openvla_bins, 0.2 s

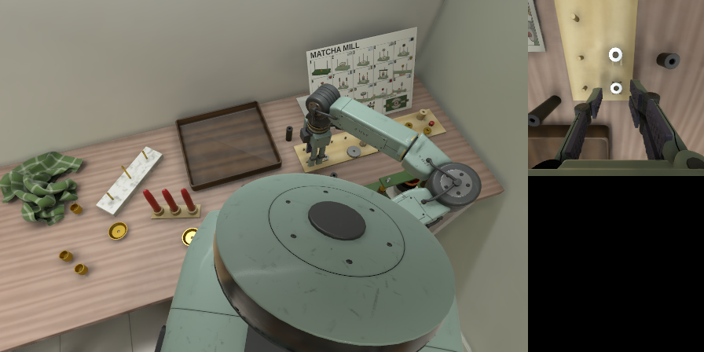R 156 -69 1064, 1 51 86, 31 82 -49, 41. Base. Camera 941, -1 -51 -86

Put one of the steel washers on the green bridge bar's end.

128 131 133 128 128 128 86 128 128 128
